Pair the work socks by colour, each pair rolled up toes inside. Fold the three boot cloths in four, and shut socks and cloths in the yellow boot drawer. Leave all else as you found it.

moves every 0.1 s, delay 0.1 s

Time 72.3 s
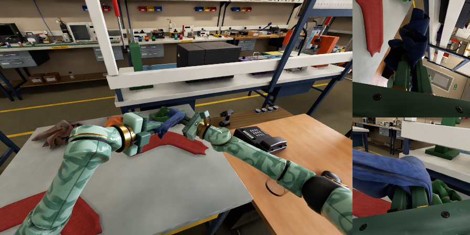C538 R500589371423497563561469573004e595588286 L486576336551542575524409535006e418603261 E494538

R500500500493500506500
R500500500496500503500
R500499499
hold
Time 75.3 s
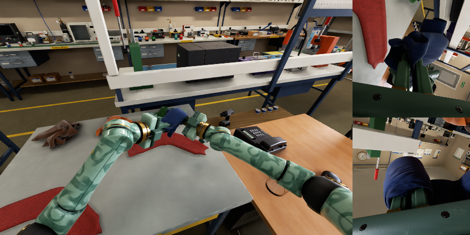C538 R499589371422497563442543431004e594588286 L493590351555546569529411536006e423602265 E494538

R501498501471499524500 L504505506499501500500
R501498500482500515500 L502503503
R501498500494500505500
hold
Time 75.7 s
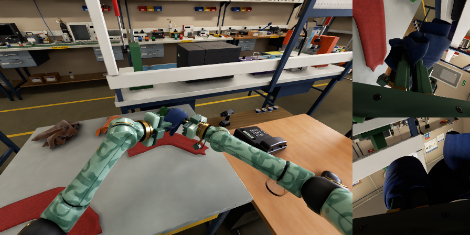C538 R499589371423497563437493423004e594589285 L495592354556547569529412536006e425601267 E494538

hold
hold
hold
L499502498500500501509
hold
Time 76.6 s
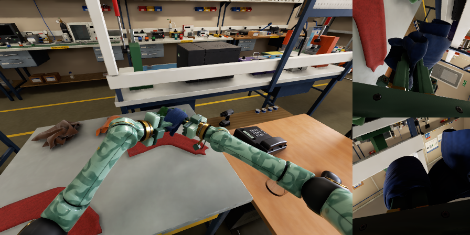C538 R499589371422497563437493423004e594589286 L495592354556547569530412537008e425601267 E494538

L499501498500500500509
hold
L499501499499500501509
hold
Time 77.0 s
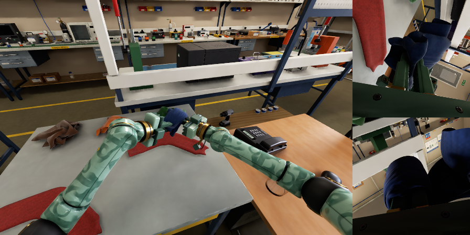C538 R499589371422497563437493423004e594589286 L495592354556547569529411536009e425601267 E494538

hold
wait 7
R500498500499500501500
R500498500497500503500
R501498500494500506500
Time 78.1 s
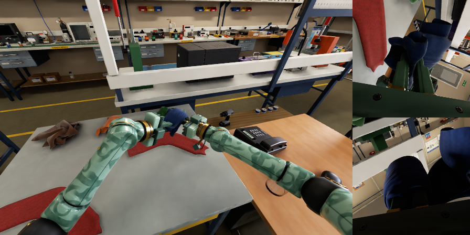C538 R499589371422497563437489423004e594589286 L495592354556547569530412536009e425601267 E494538

R501498500490499509500 L499501498500500500509
R500497500487499511500e506487507
R500497501488500510500e500497502 L498501499499500501509
R499498501492500507500e492515492 L499500499499500501497
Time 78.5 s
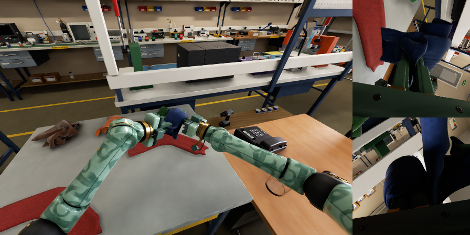C538 R499589371422497563441467426004e595586287 L494592354556547568530412536009e425601267 E494538

R501500499492500507500e487525486 L499500499500500500500
R502499499481499517500e493514491
R501497500471499525500
R501498501468499527500
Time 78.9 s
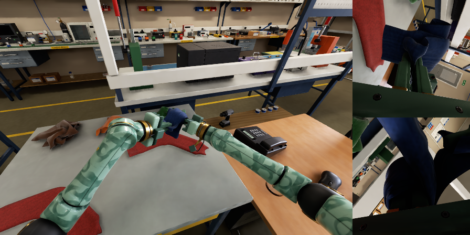C538 R499589370422496563454437438004e593591284 L494592354556546569529411536005e425601267 E494538

R502498502468499527500 L499502499499500501509
R502498502468499526500
R503498502470499523500 L498502497499500501509
R504497502474500520500 L498502497499500501509
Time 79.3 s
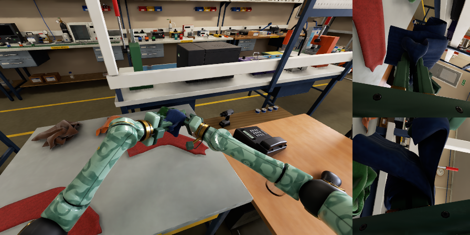C538 R499589371422496563485404476004e594589285 L495592354556547569529412536008e425601267 E494538

R501499500478500517500
R500500500482500514500
R500500500486499512500
R500500500489499509500 L500500499500500500497
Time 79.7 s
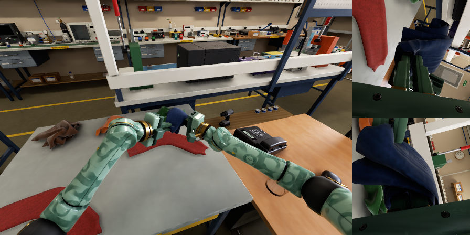C538 R499589371423497563505400501004e594588286 L494592354556547568530412537007e425601267 E494538

R500500500493500505500
R501499500496500502500
hold
hold
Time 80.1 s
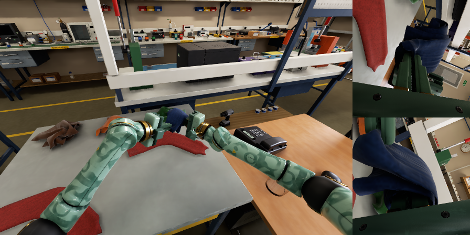C538 R499589371422498563512401511004e595588286 L494592354556547568530412537003e425601267 E494538

L500500499500500500509
hold
L499499499500500500509
hold
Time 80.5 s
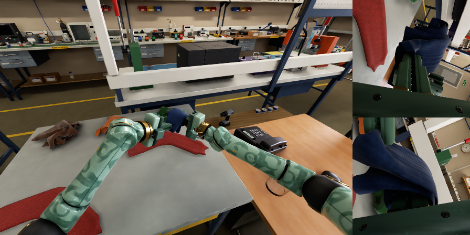C538 R499589371422498563512401511004e595588286 L494592354556547568529412536004e425601266 E494538

L500500500500500500509
L500500500500500501540
L498499498501500500540
R499500499 L496497497502500498540
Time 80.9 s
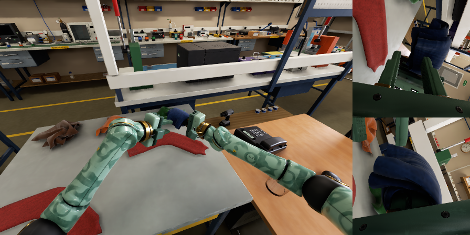C538 R500589371423498563512401511004e595588286 L494592354556547569530412536044e425601267 E494538

L493495496503500497540
L491493496505500496518
L490492497506500496500
L490491500506500495500
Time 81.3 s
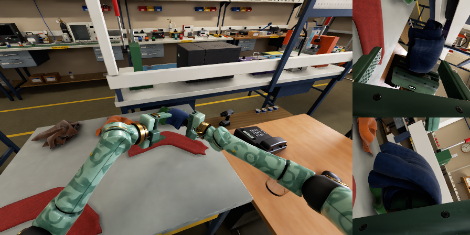C538 R499589371422498563512401511004e595588286 L491590352558540571526408531090e422603263 E494538

L490492503505501495500
L491492506505500496500
L492493508504500497500
L493494509503500498500
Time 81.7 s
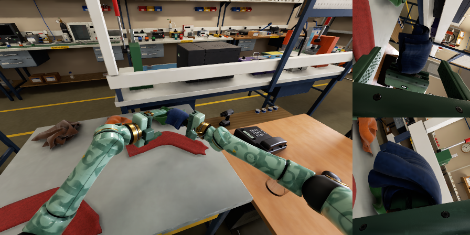C538 R499589371422498563512401511004e595588286 L486587355560530574519405523090e418603261 E494538

L494494509503500498500
L496496507502500498500
L498498504
L499499501501500500500
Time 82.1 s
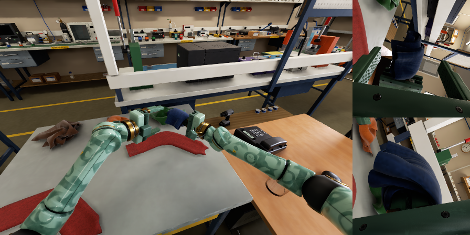C538 R499589371422498563512401511004e595588286 L485585358561527574517404521090e417602262 E494538

hold
hold
R500499499502500499500 L501499500500500500510
R500499499511500492500 L502497501498500501500
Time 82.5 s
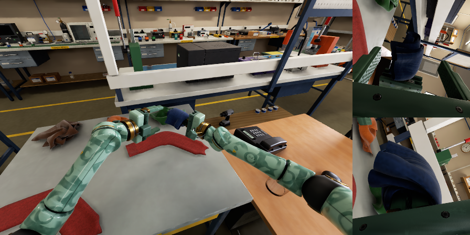C538 R499589371422498563512401511004e595588286 L484585358561526575517404520090e417602262 E494538

R500500499520501484500 L502494502495500503500
R501500500524501480500 L503492503493500506500
R500499500525501480500 L505492504492499508500
R500499500525501480500 L505494505491499508500
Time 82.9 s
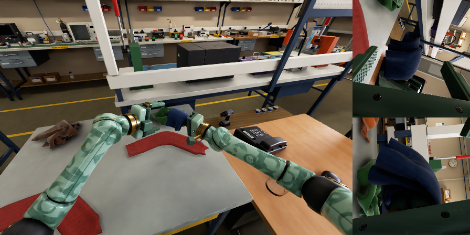C538 R499589371423497563484404476004e594588286 L486582360558538572524407529100e419597269 E494538

R500499499524501480500 L505496505490500507500
R500499499524501480500 L506497506490500507500
R500499499525500479500 L506499507491500508500
R500499499525500480500 L506500507491500508500
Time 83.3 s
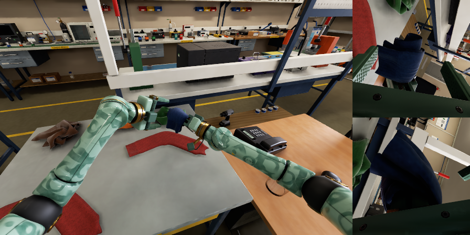C538 R499589371423497563460424448004e595588286 L488581362554552566533415541100e421591276 E494538

R500499500523501481500 L507501507491500507500
R500500500514501488500 L509502509494500505500
L511505512497500503500
R500499499501500500500 L511508513
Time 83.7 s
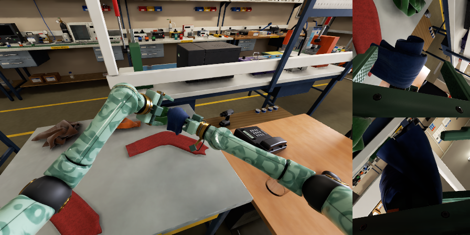C538 R499589371423498563446451432004e595587287 L492583367548564560540423550100e427582284 E494538

R500499499 L510511512
L510512511
L510513510
L509514510
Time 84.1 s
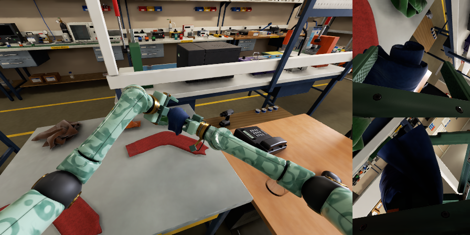C538 R499589371423497563446451432004e594588286 L497589373548564559541424550100e433582285 E494538

L508515510
L506511508
L504507504
L502503501
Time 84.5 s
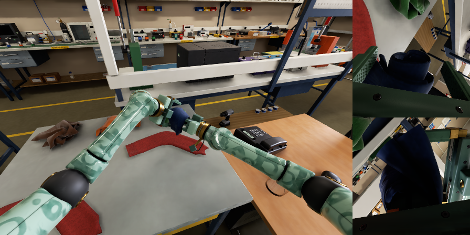C538 R499589371423497563446451432004e594588286 L500594376548564559541423550100e436582286 E494538

hold
L500500500
hold
hold
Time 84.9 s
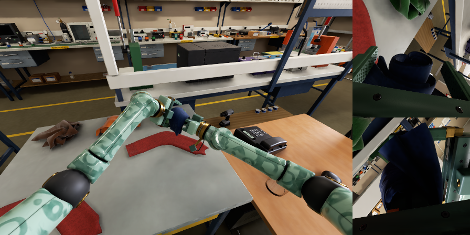C538 R499589371423497563446451432004e594588286 L500594376548564560540423550100e436582286 E494538

hold
L500499499500500500494
hold
L500499499500500500494
hold
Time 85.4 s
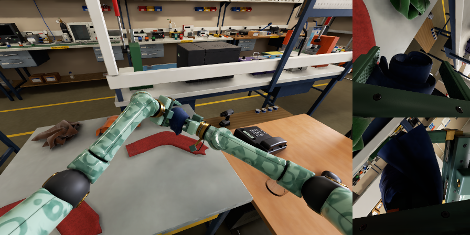C538 R499589371423497563446451432004e594588286 L500594376548564560540423550090e436582286 E494538

L500499499500500500494
hold
L500500500500500500494
hold
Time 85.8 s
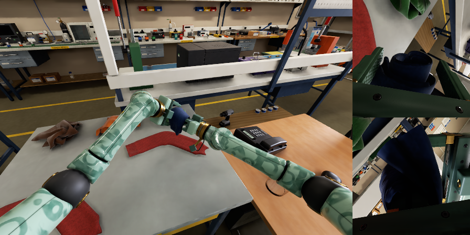C538 R499589371423497563446451432004e594588286 L500594376548564559540423550078e436582286 E494538

L500499499500500500494
hold
L500499499500500500494
hold
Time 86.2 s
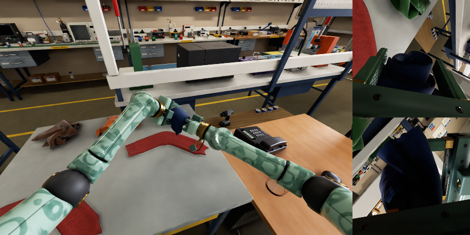C538 R499589371423497563446451432004e594588286 L500594376548564559540423550066e436582286 E494538

L500499500500500500494
hold
L500499499500500500494
L500500499
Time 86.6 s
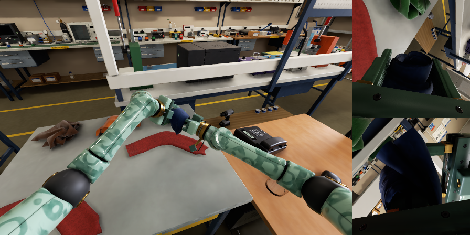C538 R499589371423497563446451432004e594588286 L500594376548564559541424550054e436582286 E494538

L500500500500500500494
hold
L500499499500500500494
hold
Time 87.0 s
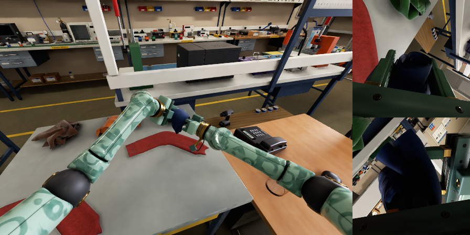C538 R499589371423497563446451432004e594588286 L500594376548565559541424550043e437582286 E494538

L500499499500500500494
hold
L500499500500500500494
hold
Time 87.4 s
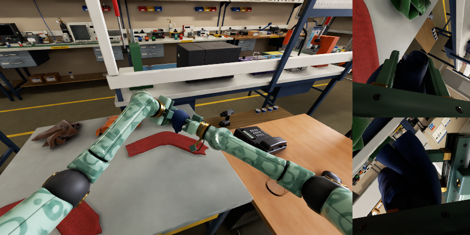C538 R499589371423497563446451432004e594588286 L500594376548565559541424550035e436582286 E494538

L500499499501500499494
hold
L500499499500500500500
hold
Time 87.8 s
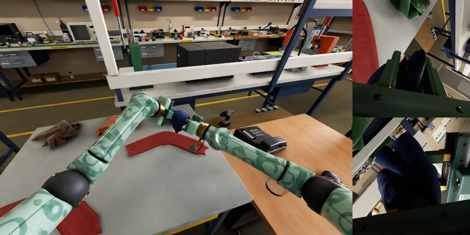C538 R499589371423497563446451431004e594588286 L500594376548564559540423550033e436582286 E494538

L501499499500500500494
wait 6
L501499499
hold
hold
hold
R499500499500500500510
R500500499500500500505
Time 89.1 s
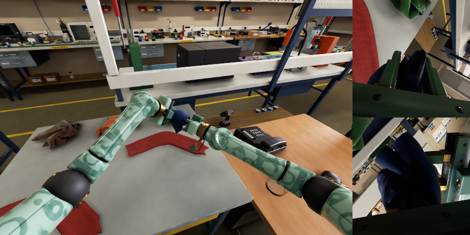C538 R500589371423497563446451431004e595588286 L500594376548565559540424550032e437582286 E494538

R500499499 L501499499500501500504
R501499498
R501499498 L500499499500500500504
R501500498 L500499499
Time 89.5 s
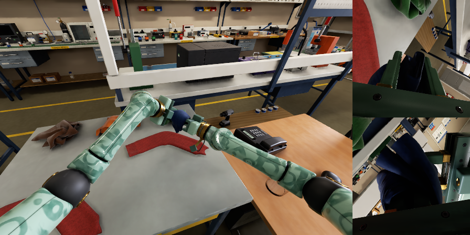C538 R500589370423497563446451432008e595588285 L500594376549565559541424550028e436582286 E494538

R501500498 L500499499500500500504
R501500498
R502500498 L500499500500500500504
R502500498
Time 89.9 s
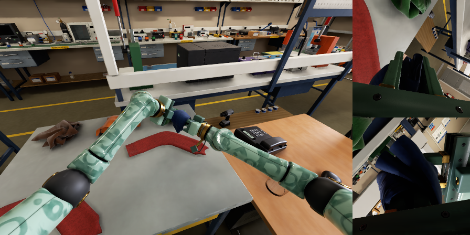C538 R501589370423497563446451431008e596588285 L500594376549565559541424550024e436582286 E494538

R502499498 L500499500501499500504
R502499498
R501499498 L500500499500500500504
hold
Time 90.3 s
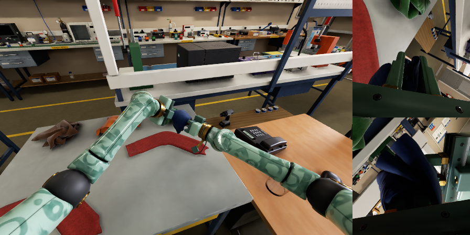C538 R502589369423497563446451431008e597588285 L500594376548564560541423550018e437582286 E494538

L500500499500500500504
hold
L500500499500500500504
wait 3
R501499499
R502499498
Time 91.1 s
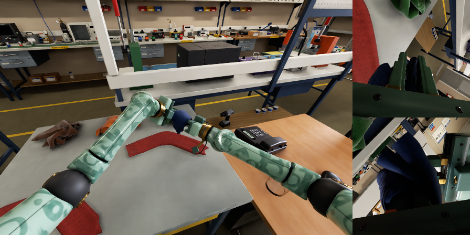C538 R502589369423497563446451431008e597588284 L500594376548564559541424550016e437582286 E494538

R503499497
R503499497 L499499500500500500504
R503499497 L499499500500500500504
R503499497 L499499500500500500504
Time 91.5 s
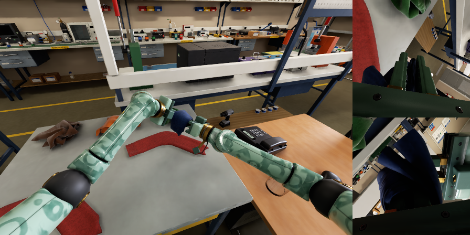C538 R502589368423497563446451431008e598588284 L500594376548565559541424550013e437582286 E494538

R503499497 L499499500500500500504
R504499497 L499499500500500500504
R504499497
R504499497 L499500500500500500504
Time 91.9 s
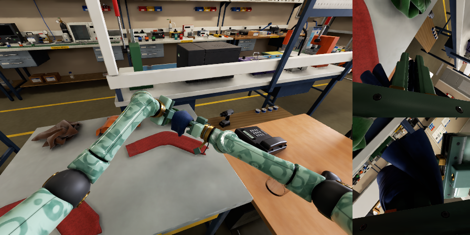C538 R504589367423497563446451431008e599588283 L500594376549565559541424550009e437582286 E494538

R504500497
R504500497 L498499500
R504499497
hold
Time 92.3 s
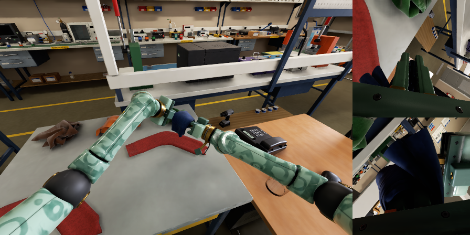C538 R504589367423497563446451431008e600588282 L501594376549565559541424550009e437582286 E494538

R502500498
hold
hold
hold
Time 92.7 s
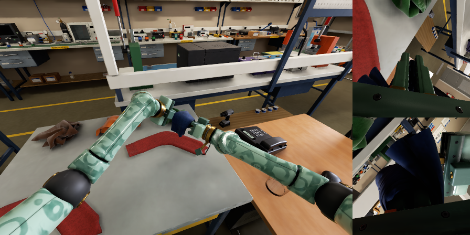C538 R505589366423497563446451431008e600588282 L501594376549565559541424550009e437582286 E494538

hold
hold
hold
hold
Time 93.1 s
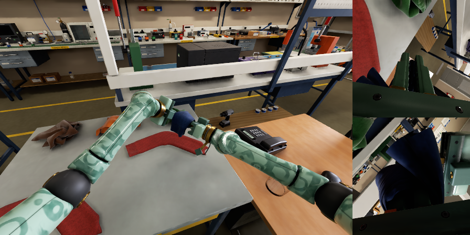C538 R505589366423497563446451431008e600588282 L501594376549565559541424550009e437582286 E494538

hold
hold
hold
hold
